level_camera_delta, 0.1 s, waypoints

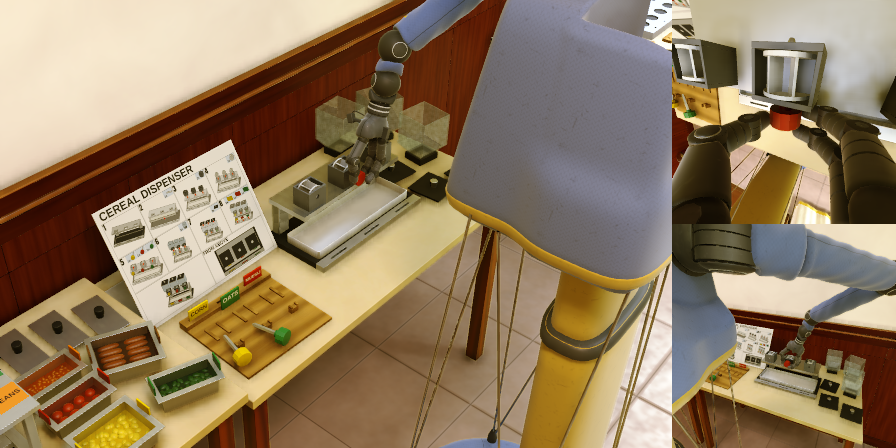R 78 1346 2007, -24 93 -29, 58 38 72, 32, tips 0 -28 176, 15 30 178, -15 22 177. Base. Camera 1522, 1 60 80, 100 -1 0

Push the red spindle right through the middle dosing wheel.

R501500500501500500486t500506499i500490497m500500500
